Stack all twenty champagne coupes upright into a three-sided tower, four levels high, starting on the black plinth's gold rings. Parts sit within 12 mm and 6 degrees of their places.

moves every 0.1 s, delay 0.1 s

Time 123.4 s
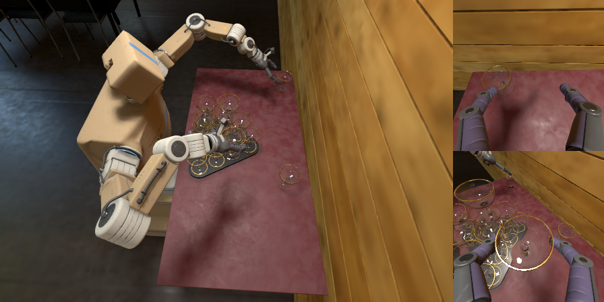C556 R504666378549564558577500436085t500443646i500544647e440628290 L568702513574568499498500400108t500563646i500438647e463648530

R468487544500488500500 L523520530500494497500
R470490543501489500500 L522519529500494498500
R471493541501489500500 L521519528500495498500
R475496535501490501500 L518515523501496498500
R481498528500492501500 L514511518501496499500
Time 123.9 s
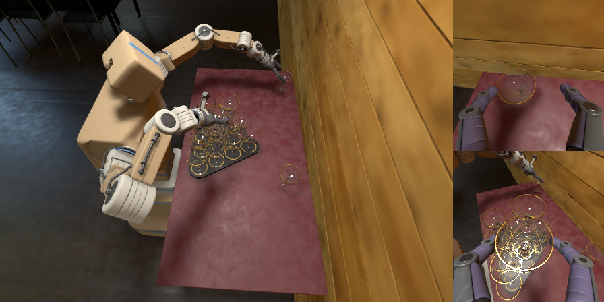C556 R487661402536565567588500453085t500443646i500544647e444620301 L580714530575565506508500400108t500563646i500438647e472658523

R487499519500495500500 L509507511500497499500
R492499510501497500500 L504503505
R495499504
hold
L498498499
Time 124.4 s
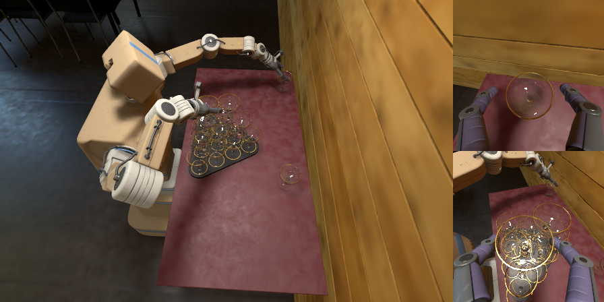C556 R481661412529565570592501461085t500443646i500544647e447618307 L585719536576565509512500401108t500563646i500438647e477664517

hold
hold
hold
hold
R499499497 L497497497
hold
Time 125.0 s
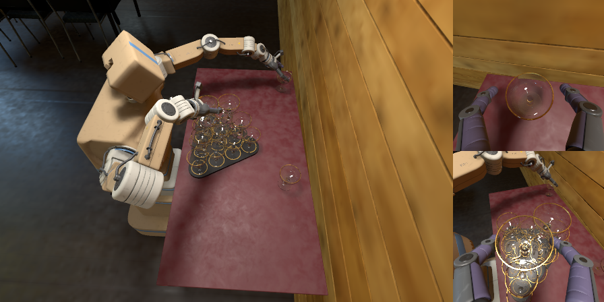C556 R481661412529564571592501461085t500443646i500544647e447618307 L586719536576565509512500401108t500563646i500438647e477664516

R498499497 L497497497
Re498499500
R499498499
Lt500495500i500502500
R499502499500500499500 L498502499t500494500i500504500
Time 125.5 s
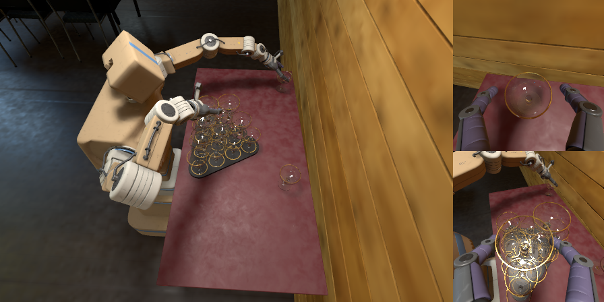C556 R481661411529565571592501461085t500443646i500544647e446618307 L585718536576565509512500401108t500563646i500438647e477664517

R499506499 L499508499
R499508499501500499500 L499511499i500504500
R499508499 L498512499t500499500i500504500
R499507499 L498509499t500499500i500504500
R499506499 L497506499t500498500i500504500
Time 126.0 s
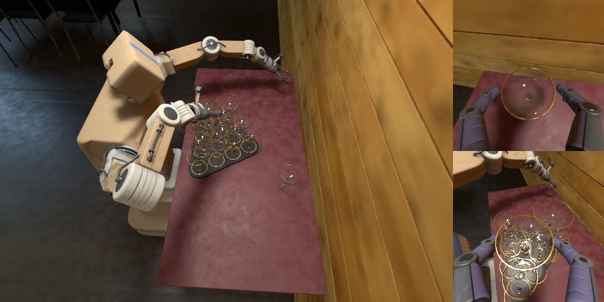C556 R482666411530564571592500461085t500443646i500544647e448619306 L586724536576565509512500401096t500557646i500444647e478667516

R499505499 Lt500497500i500504500
R498503499 Lt500497500i500504500
R498502499 L498498498t500497500i500504500
Lt500497500i500499500
Lt500499500i500503500
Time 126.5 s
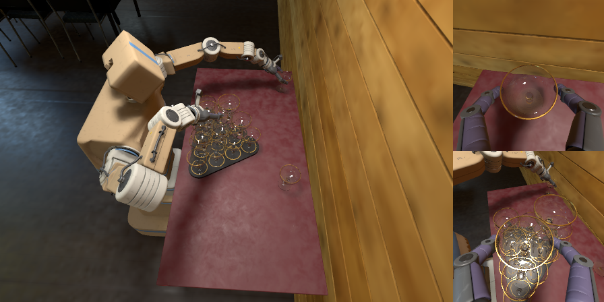C556 R482668411530564571592500461085t500443646i500544647e449620306 L586725536576564509512500401089t500553646i500448647e478668516

R499499499 Lt500495500i500511500
Lt500490500i500519499
Lt500488500i500520499
Rt500512501i500481497 Lt500485500i500521499
Rt500505501i500492500
Rt500499500i500501500 L498497499
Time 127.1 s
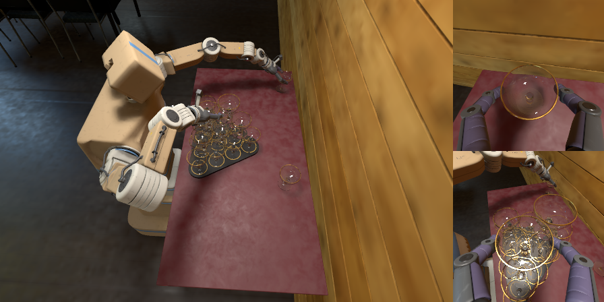C556 R482669411530564571592500461085t500443646i500544647e449621307 L586726536576565509512500401085t500552646i500451646e478669516

Rt500497500i500503500
Rt500496500i500504500
Rt500488499i500518499 L497493498
Rt500491500i500519500 L496488498
R499496498t500497500 L494480496501502499500
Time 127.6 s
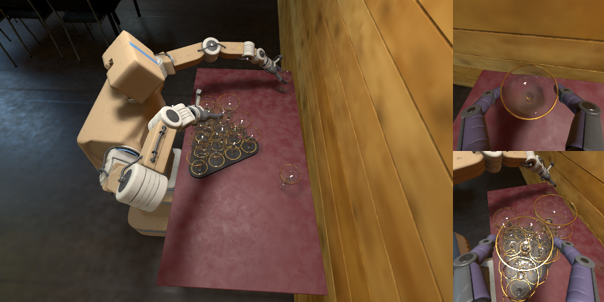C556 R482668411530564571592500461099t500436646i500551647e449620306 L586725536576565509512500401085t500552646i500451646e478668516

R499491497 L491472493501504499500
R501485494t500503501 L484465487500507500500
R504481491499500501500t500502500 L477462481500511500500
R512478486498501501500 L471462476500513500500
R520477483498503501500 L468466474499514501500
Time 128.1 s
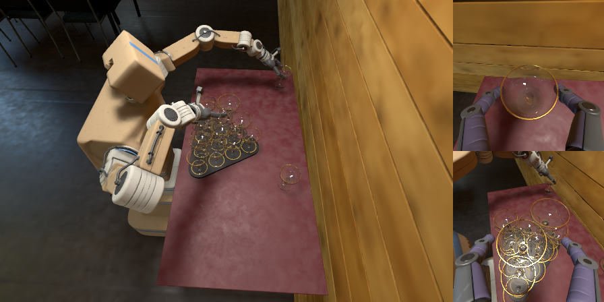C556 R483663409530564571592500461115t500434646i500566647e447620305 L580710531577564502502501400085t500552646i500451646e469657526

R529483481498504501500 L467469471499515501500
R535490480498505501500 L465470469500515500500
R537501480498506500500e504501504 L464472469500515500500
R535510482498507500500 L464474469500515501500
R535516483498507500500 L463474468500515501500
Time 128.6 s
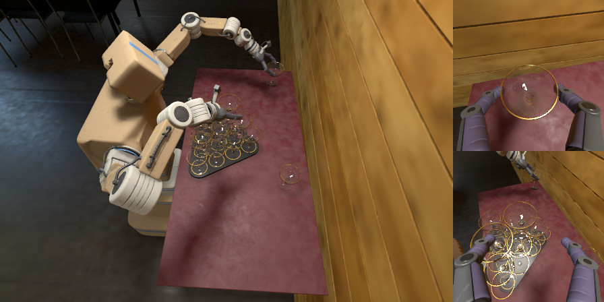C556 R499657399533568566589500455115t500434646i500566647e447620305 L562695515575564482476501403085t500552646i500451646e454649538

R533520485499507500500 L463476468500514501500
R532523485499507500500 L463477467499514501500
R531525485499507500500 L462477467499514501500e485494505
R530525486499506500500 L463478468500513500500e486493504
R529527486500506500500 L462478467500514500500
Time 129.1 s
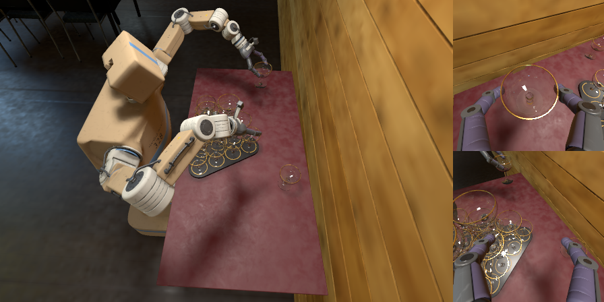C556 R518669391540570559583500444115t500434646i500566647e453625306 L542683498568564464453501412085t500552646i500451646e443647543

R528527486500506500500 L463480467500514501500
R528528486499506500500 L463481466500513501500
R529528487499506500500 L461481465500514501500
R529527486499506500500 L461481466500514501500
R529527486499506500500 L461482465499514501500
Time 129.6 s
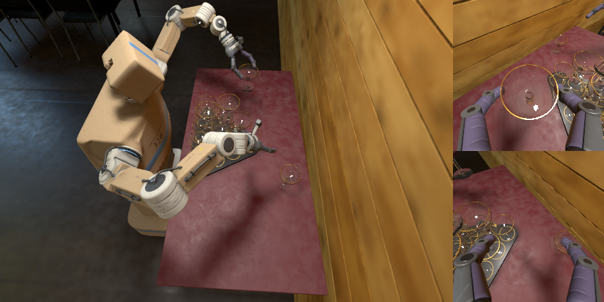C556 R534684384545571554577500436115t500434646i500566647e461632307 L522673481558564449433502426085t500552646i500451646e437645545

R528528487499506500500 L462483465499514501500e502497498
R528529487499506500500 L462483464500514501500e506497497
R529528487500506500500 L462484463500514501500
R529527486500506500500 L462487462500514501500
R528526487499506501500 L463489462499514500500
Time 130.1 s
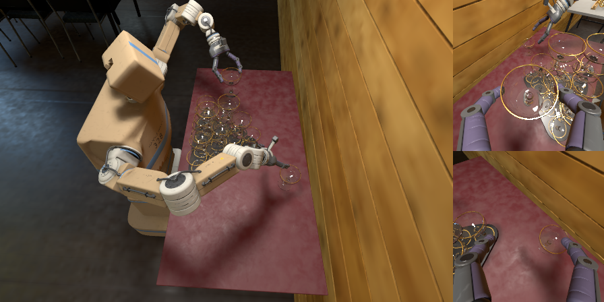C556 R551700377550572548569500428115t500434646i500566647e469642312 L502665462543564437417501444085t500552646i500451646e437643544

R528527487499506501500 L465491461499514500500
R527525488499505500500 L468494462500513501500
R523520490499504500500 L473497466500511501500
R517515492500504500500 L479498473499509501500
R510509495 L487499482499507501500e506494494
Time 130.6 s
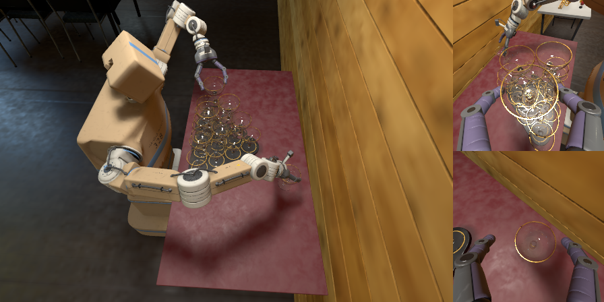C556 R566715371552574542563500422115t500434646i500566647e476652322 L485662443528565429407502464085t500552646i500451646e440637540

R505504497 L493499489
R501501499499501499500 L496498495
hold
L499499499500501500500
hold
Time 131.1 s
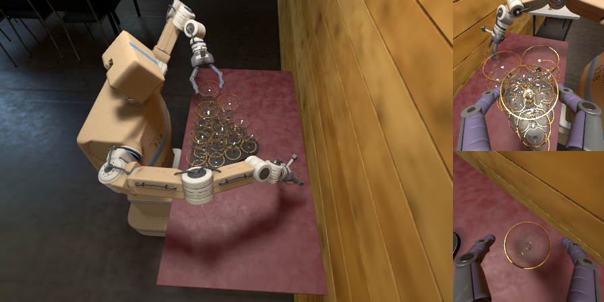C556 R569718369553574540560499420115t500434646i500566647e477655324 L481662438523564427405500470085t500552646i500451646e442635538

hold
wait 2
L499498500
hold
hold
R498504499501500500500t500503500i500497500 L500502500
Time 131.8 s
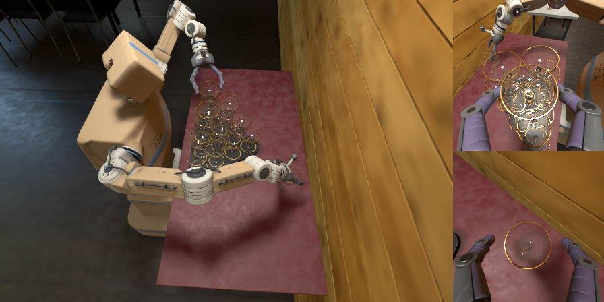C556 R569718369554574540560499420115t500434646i500566647e477655324 L481662438523564427404500471085t500552646i500451646e442636538

R497510499t500505500i500496500 L500506501
R497514499i500496500 L500508500
R498513499t500503500i500496500 L499507500
R498510499i500496500 L499506500
R498506499t500502500i500496500 L498505499
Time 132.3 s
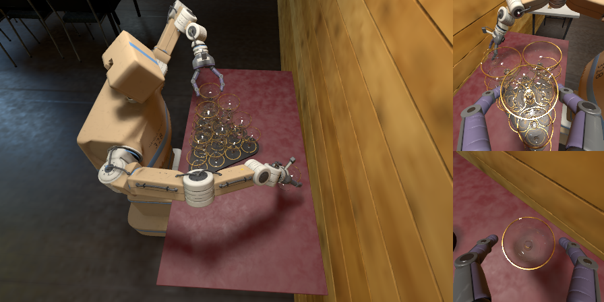C556 R569723369554574541560500420105t500439646i500561647e478658324 L482666438523564427404500471085t500552646i500451646e442637539

R498503499t500502500i500496500 L498503499
Rt500503500i500496500 L499502500
Rt500503500i500496500 L499501500
R499498500t500503500i500496500 L499500499
Rt500503500i500496500
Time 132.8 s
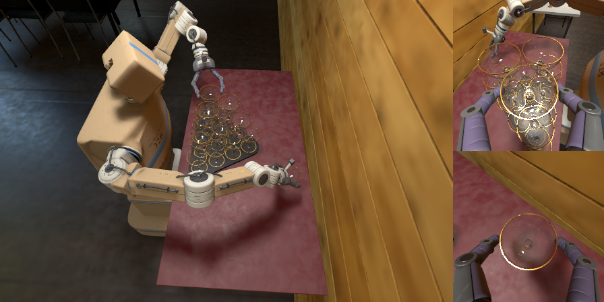C556 R569725369553574541560500420095t500443646i500555647e478660323 L482668438523564427404500471085t500552646i500451646e443639539

Rt500503500i500496500
Rt500498500i500495500
hold
Ri500495500
Ri500495500
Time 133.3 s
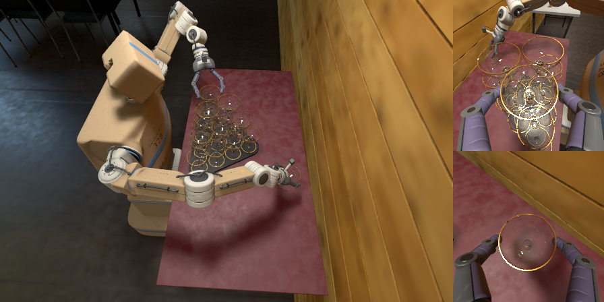C556 R569725369554574541560500420089t500444646i500549647e478660324 L482669438523564427404500471085t500552646i500451646e443639539

Ri500495500
Ri500495500
Rt500507500i500495500 Lt500491500i500512500
R498497499t500513500i500488499 Lt500498500i500502500
Rt500517500i500481498 Lt500502500i500498500
Ri500480498 Lt500504500i500497500
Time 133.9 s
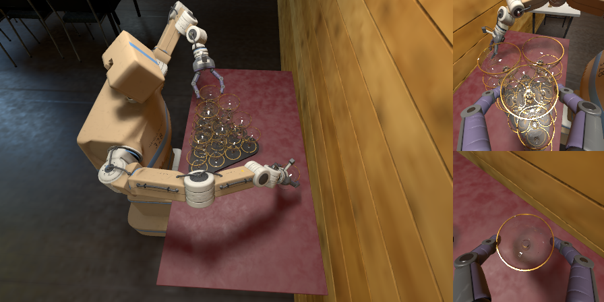C556 R569725369553574541560500420083t500445646i500545647e478660324 L482669438523564427404500471086t500553646i500450646e443639539

Rt500516500i500478497 Lt500507500i500492500
Lt500509500i500488500
R498497500 L498498500t500506500i500491500
R498493500 L499495500i500496500
R497486500 L500489502500501501500
